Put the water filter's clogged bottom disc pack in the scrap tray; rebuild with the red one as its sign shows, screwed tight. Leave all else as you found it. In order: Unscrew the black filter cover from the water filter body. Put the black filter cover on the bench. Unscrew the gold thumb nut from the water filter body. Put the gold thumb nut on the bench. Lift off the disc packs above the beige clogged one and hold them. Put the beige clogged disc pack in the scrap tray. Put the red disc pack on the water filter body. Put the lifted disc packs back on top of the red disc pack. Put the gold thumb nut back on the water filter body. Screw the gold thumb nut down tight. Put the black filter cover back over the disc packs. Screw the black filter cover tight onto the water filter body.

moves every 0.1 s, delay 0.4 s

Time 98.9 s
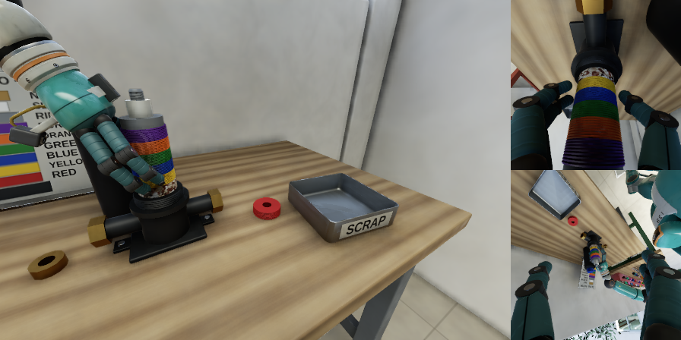C524 R555455302443582504477489403126t500425646i512574647m488574647e635442253 L463526321546587519463500593067t500543646i512458647m488459647e394450253 E488524

Lt500500499i500505500m500505500
Lt500501500i500505500m500500499
Lt500495499i500503499m500503499
Lt500486498i500506499m500507499
Lt500480496i500511497m500512498
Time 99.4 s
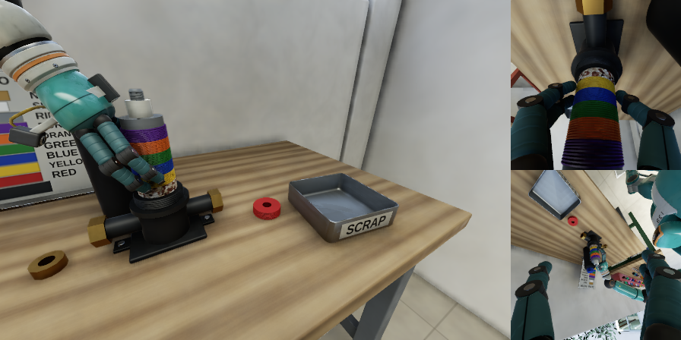C524 R555455302443582504477489403126t500425646i512574647m488574647e635442253 L463526321546587519463500593054t500536646i512465647m488465647e394450253 E488524

Lt500481496i500513497m500514498
Lt500481496i500515497m500515498
Lm500515497
hold
hold
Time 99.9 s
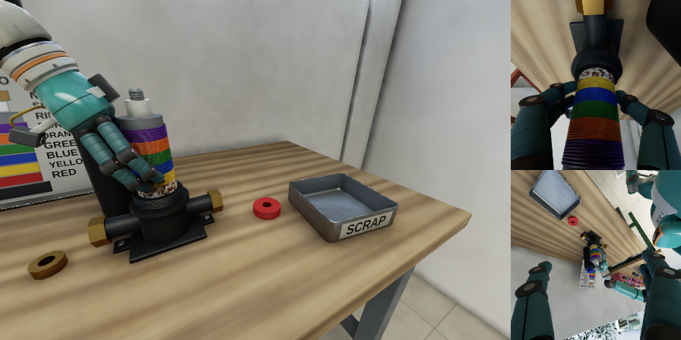C524 R555455302443582504477489403126t500425646i512574647m488574647e635442253 L463526321546587519463500593051t500534645i512467647m488466646e394450253 E488524

R494506502t500508500i500492500m500492500 L500497500
R487514504500499500500t500512500i500488500m500488500 L500493500
R478524506500498500500t500511500i500489500m500489500 L500487500
R470532508500498500500t500509499i500490499m500490499 L500482500
R466536510500498500500t500507500i500489500m500489500 L500475500
R465537510500498500500t500506500i500489500m500489500 L500468501
R465537510500498500500t500506500i500490500m500490500 L500466501
R465537510500498500500t500507500i500496500m500496500 L500466500
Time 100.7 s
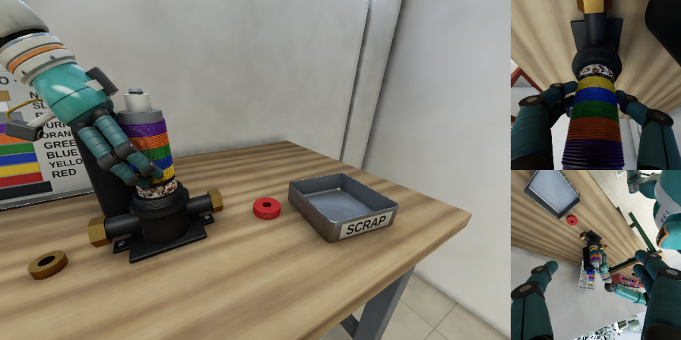C524 R547463304443582503479489403107t500437646i512562647m488562647e633446260 L463522321546587519463500593051t500534645i512467647m488466646e394447252 E488524

R465537510501498500500t500507500i500496500m500496500 L500466500e502483495
R465537509501498500500t500498500i500498500m500498500 L500467500
R465537509500498500500t500503500i500493500m500493500 L500468500
R465537510500498500500i500499500m500499500 L500469500
R465537510501498500500t500503500i500499500m500499500 L498475500
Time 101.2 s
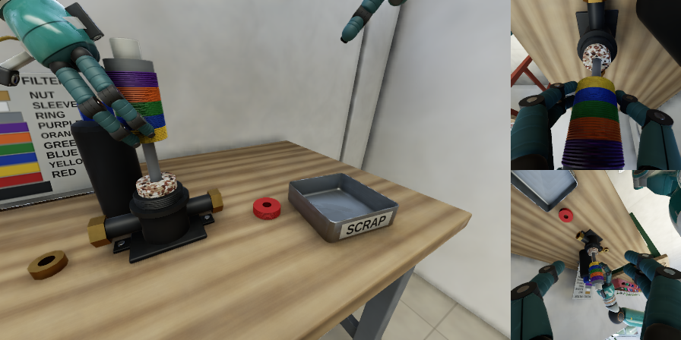C524 R528483310443582500483489402084t500447646i512549647m488549647e623456277 L463505321546587519463500593051t500534645i512467647m488466646e394439249 E488524

R465537510501498501500t500509500i500495500m500495500 L496483499
R465537510500498501500t500502500i500501500m500501500 L489491495
R465535509500498500500i500502500m500502500 L481497492
R465529507501498500500 L473500488
R466523505501498500500 L468500486
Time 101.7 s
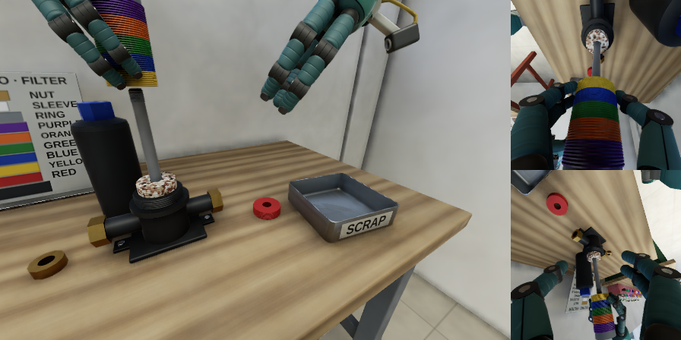C524 R508504315443582498488489401077t500450646i512545647m488545647e608469289 L462489320546587519463500593051t500534645i512467647m488466646e394434247 E488524

R467518503 L466499486
R468515502500499500500 L466499486
R467512502 L469500487
R468511502500499500500 L473500488e490500481
R473509502 L480500492
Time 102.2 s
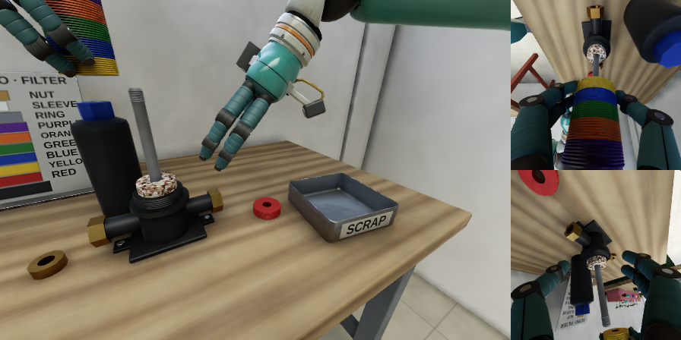C524 R489520319443582495492489401076t500453646i512546647m488546647e591479297 L449488315546587519463499593051t500534645i512467647m488466646e386435237 E488524

R481507501501499500500 L488499495
R490503500
hold
L500500500
hold
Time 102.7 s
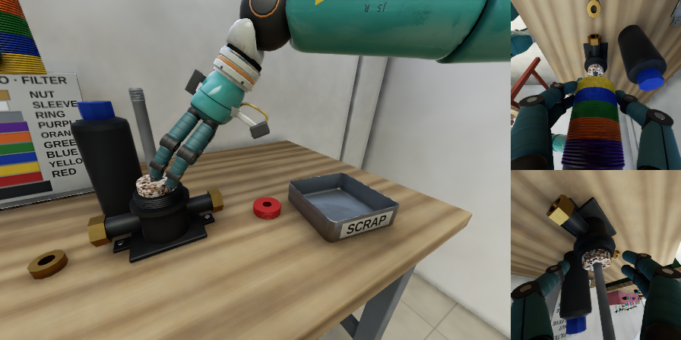C524 R472526320443582494494489401076t500452646i512546647m488546647e576482300 L434488309546587519463499593051t500534645i512467647m488466646e381436228 E488524

R500500500t500504500i500497500m500497500
R496502500t500508500i500494500m500494500
R491505500t500503500i500497500m500497500
R487506499t500509499i500492499m500492499
R486507499t500498500i500501500m500501500
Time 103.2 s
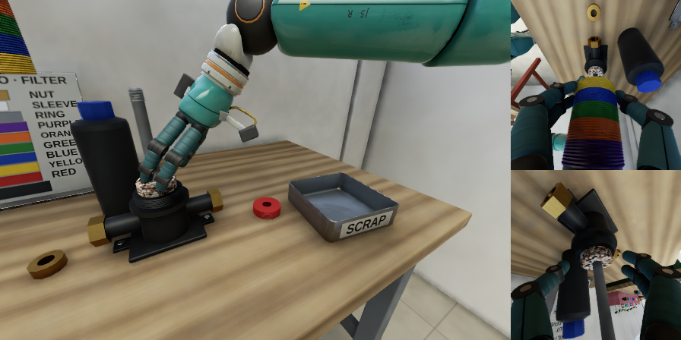C524 R471527320443582495495490401075t500453646i512546647m488546647e575482300 L434488309546587519463500593051t500534645i512467647m488466646e381436228 E488524

R490507500t500498500
R494506500i500503500m500503500
R497503499
R499501499
hold
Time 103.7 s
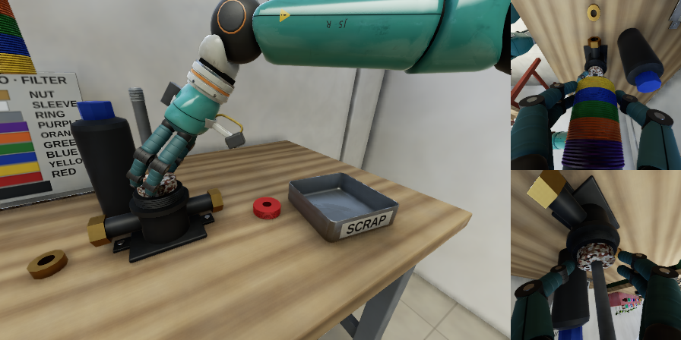C524 R465530320444582494495490401066t500458646i512541647m488541647e569484300 L434488309546587519463500593051t500534645i512467647m488466646e381436228 E488524

Rt500504500i500496500m500496500
Rt500512500i500488500m500488500
Ri500488500m500488500
Rt500504499i500497500m500497500
Rt500513496i500491498m500492498
Rt500526492i500481496m500483496
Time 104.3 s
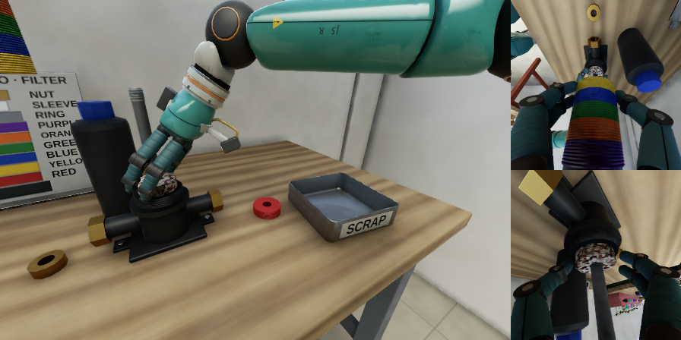C524 R464531320443582495495490401061t500461646i512539647m488539647e568484300 L434488309546587519463500593051t500534645i512467647m488466646e381436228 E488524

R500499499t500533488i500474493m500477493
R500496499t500531489i500474493m500483496
R500493499t500534488i500470492m500480495
R500489499t500533488i500471492
R500487499500500501500t500532489
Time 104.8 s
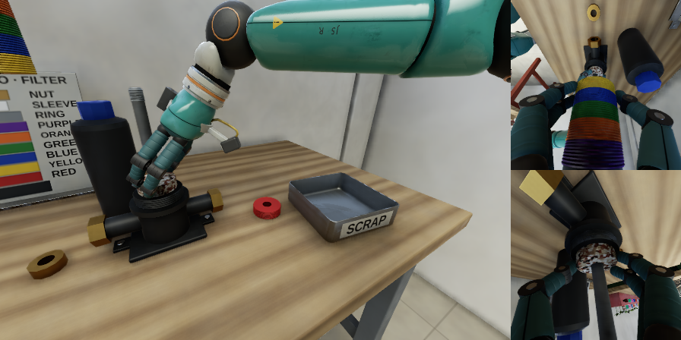C524 R464531320443582495495490401047t500467645i512534646m488528645e568484299 L434488309546587519463500593051t500534645i512467647m488466646e381436228 E488524

Rt500530490i500472492m500481494
R501491499t500529491i500473493m500482495
Rt500528491i500474493m500483495
Rt500527491m500484495
R500494499t500526492i500475493m500485495
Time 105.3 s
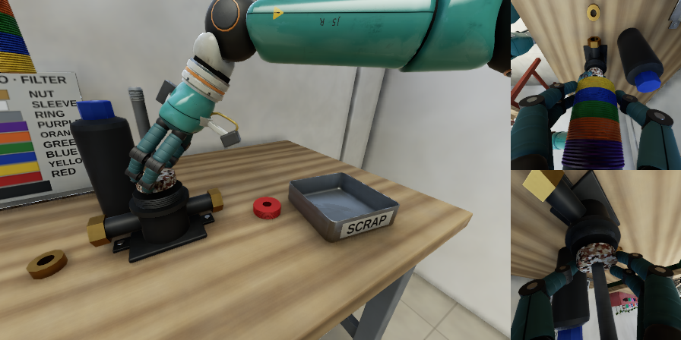C524 R464529320443582494495489401046t500467645i512534647m488528646e568483300 L434488309546587519463499593051t500534645i512467647m488466646e381436228 E488524

R500487499i500476494
R500478499t500525493
R500467499m500485496
R500458499
R501454499
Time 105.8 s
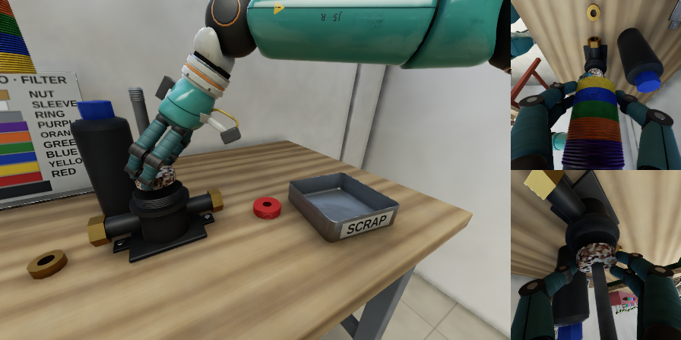C524 R464527320444582494495489401047t500467645i512535647m488528646e568482300 L434488309546587519463500593051t500534645i512467647m488466646e381436228 E488524

R501455498
R500457498i500477494m500487496
R501457499t500525493i500478494
R501458499t500524493m500488496
R502462499
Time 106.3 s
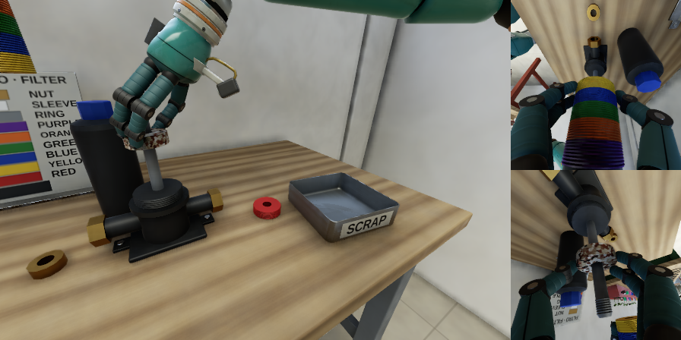C524 R464508320443582495495490401047t500467645i512534647m488528646e568472301 L434488309546587519463500593051t500534645i512467647m488466646e381436228 E488524

R511473501
R524489504500501499500
R537502508
R547505511500502500500t500525493i500477494m500486496
R551510511500502500500
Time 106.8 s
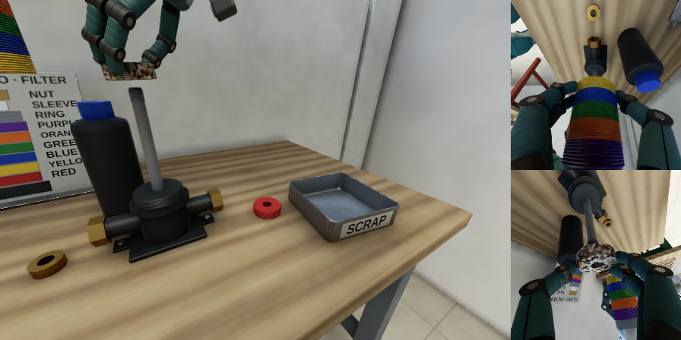C524 R466488320443582495495490401047t500467645i512534647m488528646e568461302 L434488309546587519463499593051t500534645i512467647m488466646e381436228 E488524

R551514510500502500500
R549517510499502500500e543508487
R548519510500502500500e540507485
R547522510500502500500e537509483
R545524510500502500500
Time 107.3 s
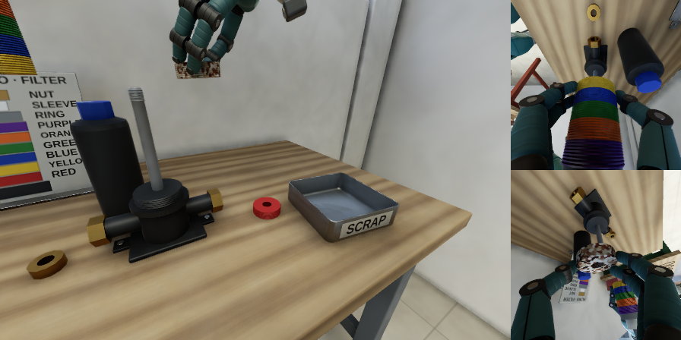C524 R491492326443582497491490401047t500467645i512534647m488528646e590465298 L434488309546587519463500593051t500534645i512467647m488466646e381436228 E488524

R544529509500502499500
R542532508500502499500
R541532509500502500500 L500499500
R541532509500502500500
R541533509500503500500
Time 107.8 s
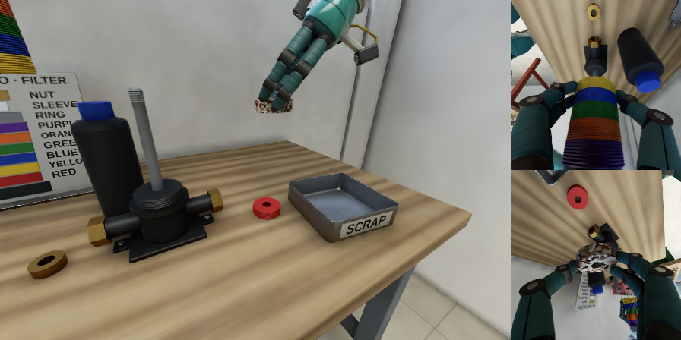C524 R516505331443582499487490401047t500467645i512534647m488528646e610470288 L434488309546587519463500593051t500534645i512467647m488466646e381436228 E488524

R539534508
R535537507500502499500
R528539506
R519532504500501500500
R509522502
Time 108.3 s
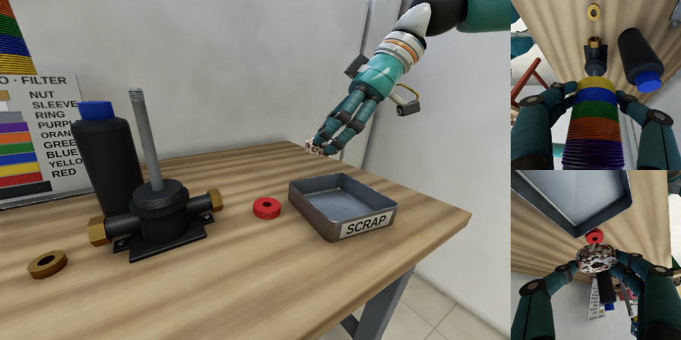C524 R539523335443582501483489402047t500467645i512534647m488528646e622476278 L434488309546587519463500593051t500534645i512467647m488466646e381436228 E488524

R503511501t500524493
hold
hold
R499506499
R499513499
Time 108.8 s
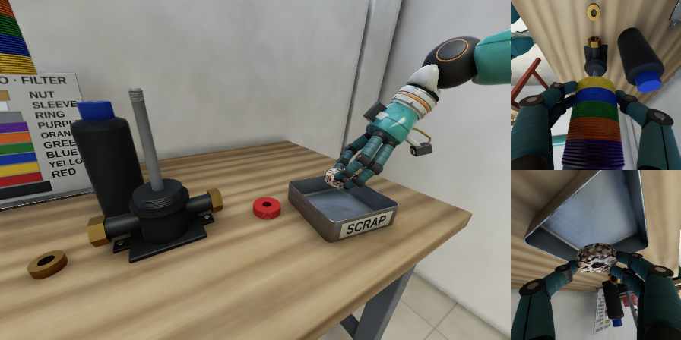C524 R548538337443582502482489402047t500467645i512534647m488528646e624481275 L434488309546587519463500593051t500534645i512467647m488466646e381436228 E488524

R498520500
R498522500
R499521500
R499516500
R500512500
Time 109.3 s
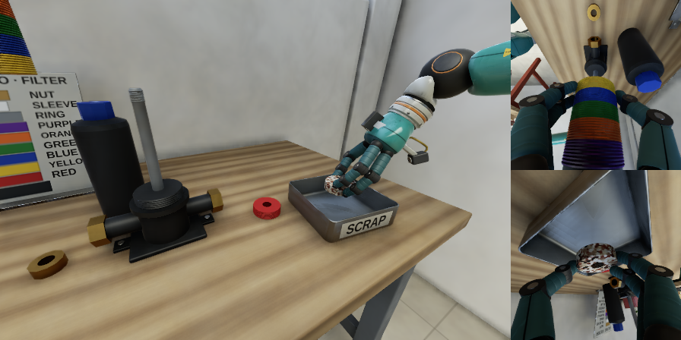C524 R547543337443582502482489402047t500467645i512534647m488528646e623484275 L434488309546587519463500593051t500534645i512467647m488466646e381436228 E488524

R499512500t500518496i500482496m500490497
Rt500506499i500494499m500496499
Rt500499500i500501500m500501500
R501501499500501499500t500498500i500502500m500502500
Rt500497500i500503500m500504500
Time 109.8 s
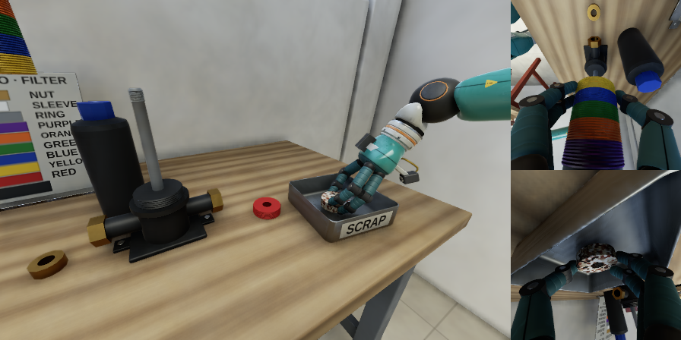C524 R546553337443582502482489402047t500467645i512535647m488528646e621489276 L434488309546587519463500593051t500534645i512467647m488466646e381436228 E488524

Rt500496500i500504500m500505500
Rt500494500i500506500m500513501
Rt500494500m500514501
Rt500494500i500502500m500513501
Rm500509500
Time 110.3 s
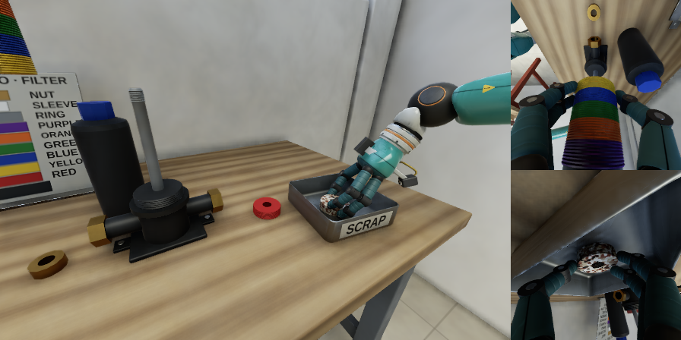C524 R546553337443582502481489402053t500464645i512539647m488530646e621489276 L434488309546587519463500593051t500534645i512467647m488466646e381436228 E488524

Rt500496500i500498500m500501500
Rm500496500
Ri500498500
Rt500498501
Rt500498501
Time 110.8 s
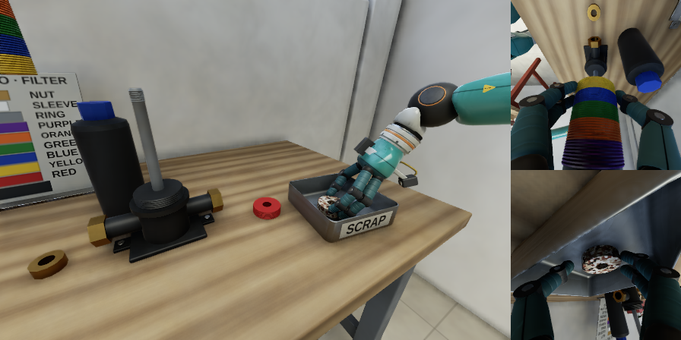C524 R546553337443582502481490402068t500458645i512542647m488545647e621489275 L434488309546587519463500593051t500534645i512467647m488466646e381436228 E488524

R500499501
R500492501
R499482500
R499467500t500501500
R496459500t500497500i500505500m500505500
R486466499500499500500
R473481498500498501500
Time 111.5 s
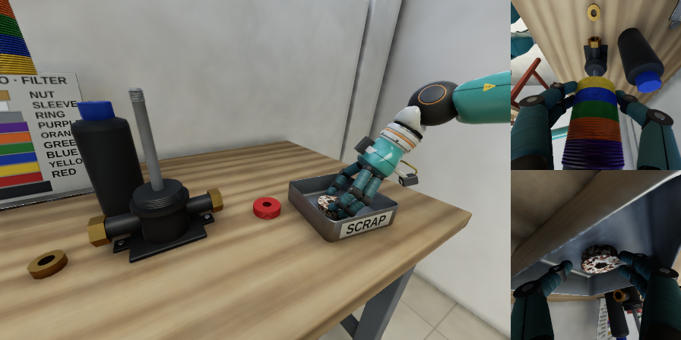C524 R547551337443582502481489402067t500456646i512541647m488541647e622487275 L434488309546587519463500593051t500534645i512467647m488466646e381436228 E488524

R460496498500498501500
R452506497500498500500
R452516497500498500500
R458523497500498500500
R470521498500498500500
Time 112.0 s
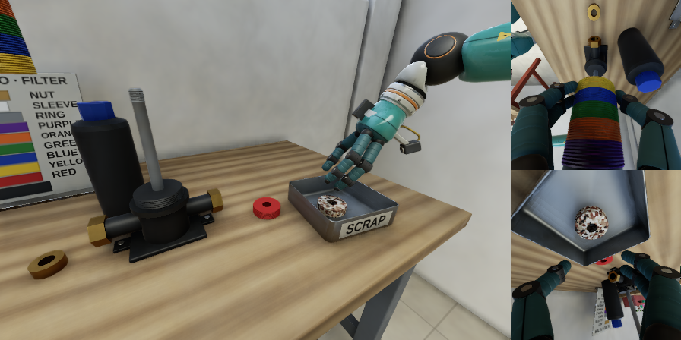C524 R538536337443582502482490402074t500454646i512545647m488545647e618482280 L434488309546587519463500593051t500534645i512467647m488466646e381436228 E488524

R483515499
R493508499
hold
R500501500
hold
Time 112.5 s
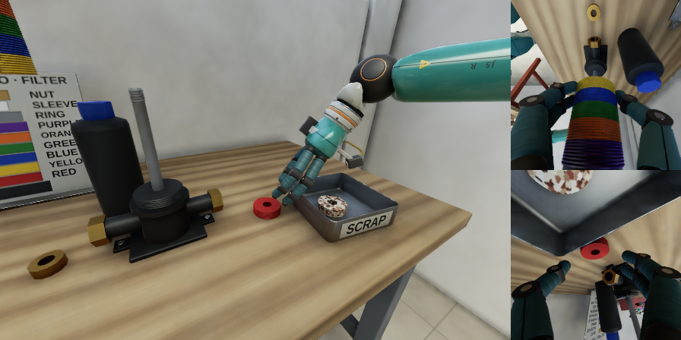C524 R516544335443582499486489402075t500454646i512546647m488545647e606490287 L434488309546587519463500593051t500534645i512467647m488466646e381436228 E488524

hold
hold
R497504500t500501500i500499500m500499500
R493510501t500508499i500494499m500494499
R490514501t500502500i500498500m500498500
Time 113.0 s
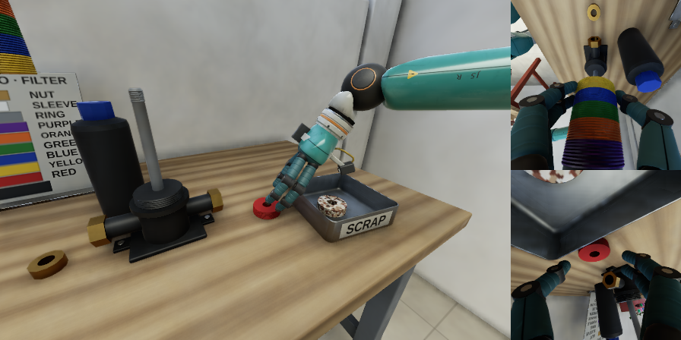C524 R515546335443582499486489402075t500454646i512546647m488545647e605490287 L434488309546587519463500593051t500534645i512467647m488466646e381436228 E488524

R490515501t500510499i500492500m500491500
R492513500t500498500i500501500m500501500
R495508500i500501500m500501500
R498504500
hold
R500500500
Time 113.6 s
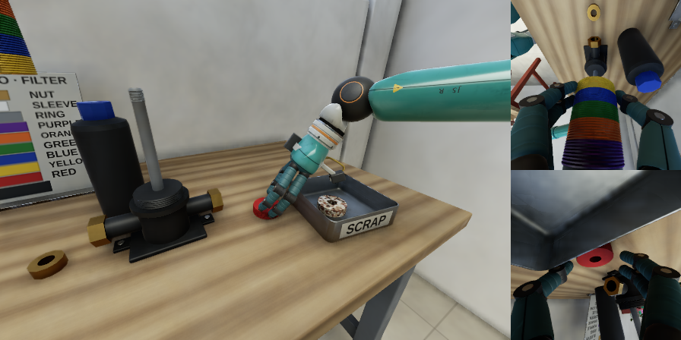C524 R511552336443582499486489402062t500460645i512540647m488540647e601494288 L434488309546587519463500593051t500534645i512467647m488466646e381436228 E488524

Rt500504500i500496500m500496500
Rt500505500i500495500m500495500
Rt500505500i500495500m500495500
Rt500505500i500495500m500495500
Rt500505500i500495500m500495500
Rt500505500
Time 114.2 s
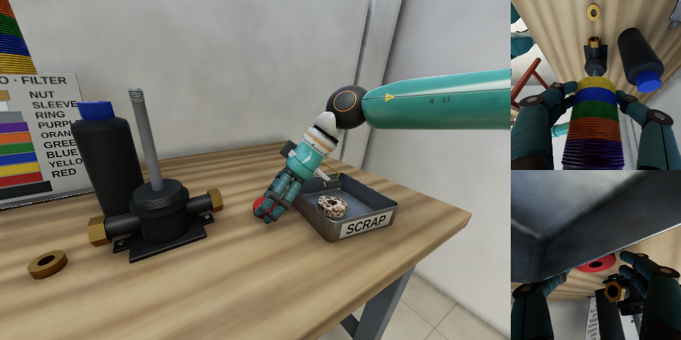C524 R510554336443582499486489402065t500458646i512541647m488541647e600495288 L434488309546587519463500593051t500534645i512467647m488466646e381436228 E488524

Rt500503500
Rt500507499i500495499m500496499
Rt500513497i500489498m500491498
Rt500515496i500487497m500489498
Rt500510497i500489498m500495499
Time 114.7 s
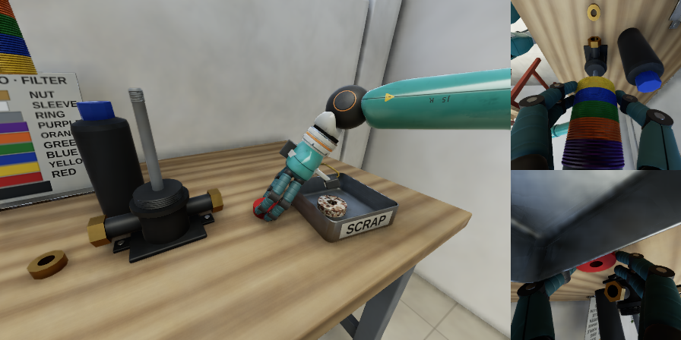C524 R510554336443582499486489402053t500464646i512536647m488534647e600495288 L434488309546587519463500593051t500534645i512467647m488466646e381436228 E488524

R500497500t500508499i500489499
R500493500t500505499i500491499m500499500
R500491500t500504500i500492500m500501501
R500492500t500503500i500494500m500502501
Rt500502500
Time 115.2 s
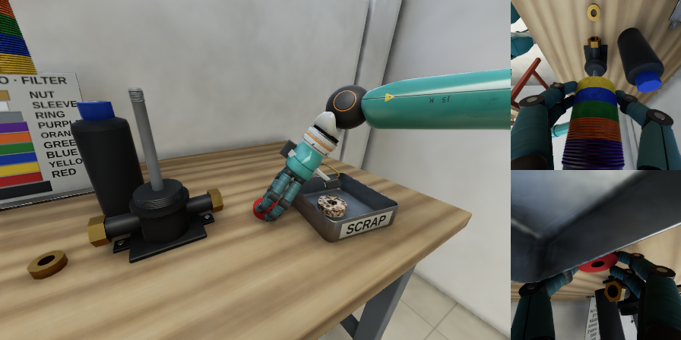C524 R510553336443582499486489402047t500467645i512536647m488528645e600494288 L434488309546587519463500593051t500534645i512467647m488466646e381436228 E488524

Rt500502500i500495499m500502500
Rt500502500m500502500
Rt500502500
R500498500
R499491499m500501500
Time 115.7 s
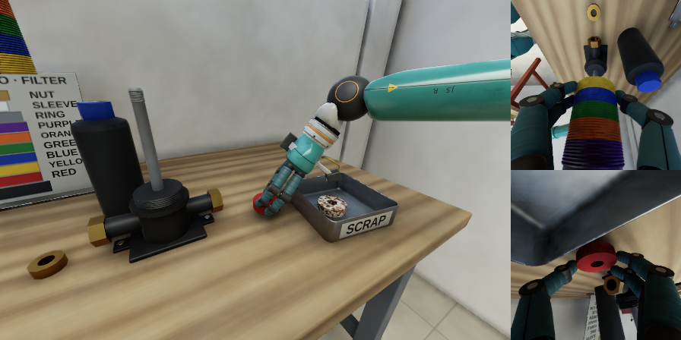C524 R510550336443582499486490402050t500466646i512536647m488529646e601493289 L434488309546587519463500593051t500534645i512467647m488466646e381436228 E488524

R498481497t500502499
R496466494500499500500i500497499
R494454492500498500500i500497500
R491450490500498500500t500505500i500495500m500499500
R491450488500498500500t500508499i500492499m500497500
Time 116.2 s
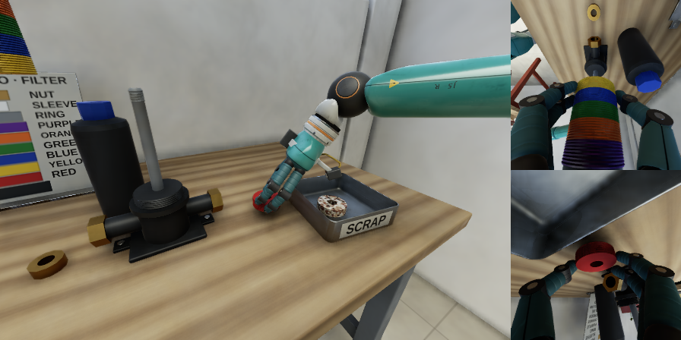C524 R510546335443582499486490402051t500465646i512535647m488531646e601491289 L434488309546587519463500593051t500534645i512467647m488466646e381436228 E488524

R490449487m500496500
R489449488500498500500t500505499i500493499m500498500
R484451488499498500500t500504499i500494499m500501500
R479453488499498500500t500503499i500495499
R471458488t500502500m500502500
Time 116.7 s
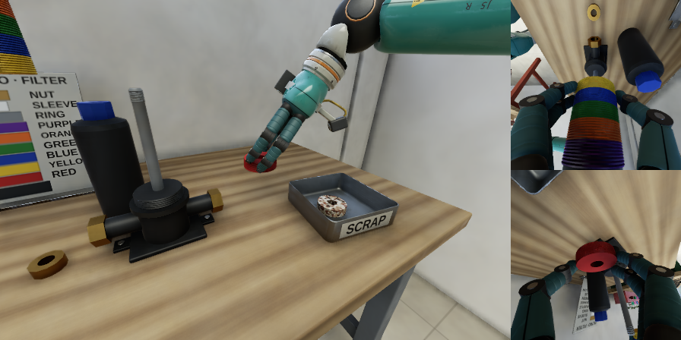C524 R505519329443582498489490401049t500466646i512536647m488529646e602478292 L434488309546587519463500593051t500534645i512467647m488466646e381436228 E488524

R465463490500498500500m500502500
R458470491t500502500i500496500
R454477492500499501500
R451487494500499501500
R451496496500499500500
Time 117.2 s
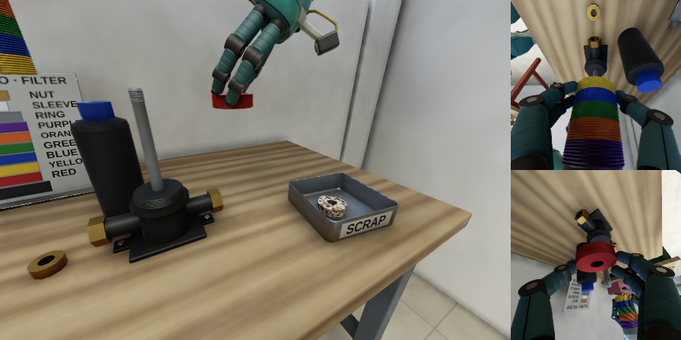C524 R492495323444582496493490401050t500465646i512535647m488530646e591467297 L434488309546587519463500593051t500534645i512467647m488466646e381436228 E488524

R462500498500499500500
R476501499
R489500500
hold
hold
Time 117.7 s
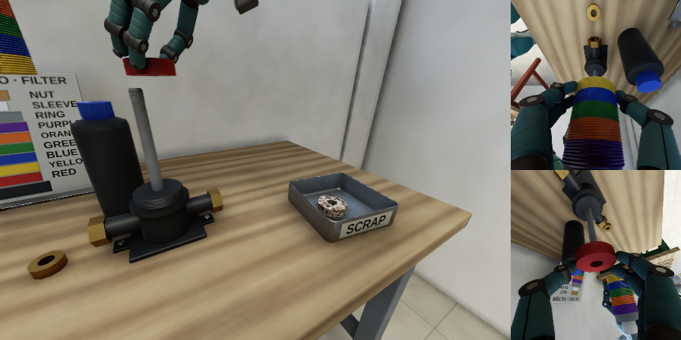C524 R467489320444582494495489401051t500465646i512536647m488531646e568462302 L434488309546587519463500593051t500534645i512467647m488466646e381436228 E488524

hold
R500503500
R500506500
R500508500
R500508500
R500508500
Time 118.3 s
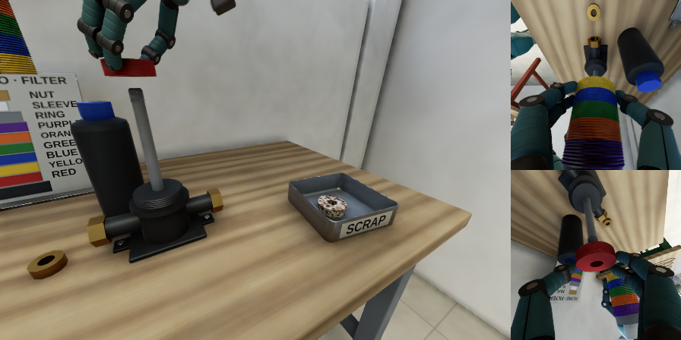C524 R464489321443582494495489401051t500465646i512536647m488531646e566462302 L434488309546587519463500593051t500534645i512467647m488466646e381436228 E488524

R500508500
R500514500
R501521500
R501527500
R500529500
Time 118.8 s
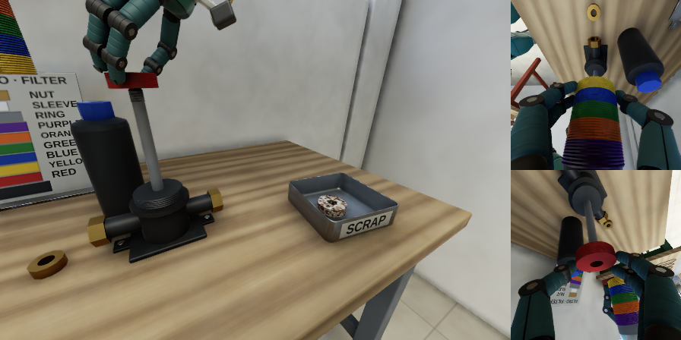C524 R464493321443582494495489401051t500465646i512536647m488531646e566464302 L434488309546587519463500593051t500534645i512467647m488466646e381436228 E488524

R500532500
R500532500
R500531500
R500531500
R500531500
